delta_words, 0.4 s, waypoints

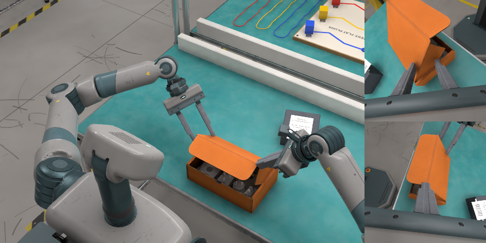R 171 1115 934, -51 76 40, 51 -11 85, 0. L 7 1194 1119, 42 76 -49, -89 26 -36, 51. Base. Camera 1317, -4 71 71, 100 5 0

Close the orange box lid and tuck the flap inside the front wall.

R left 101 up 1 away 26 tipnear 4 cw 12 tipleft 3 L down 3 near 1 tipleft 1 close 1 B500500500
